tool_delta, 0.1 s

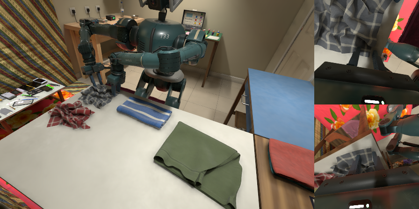R -332 499 797, 25 94 -24, 64 3 77, 33. L -207 501 729, -15 99 2, 38 3 93, 36. Base. Camera 1275, 4 62 78, 100 -7 0

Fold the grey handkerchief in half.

R501500503500500499501 L500500503500500500501
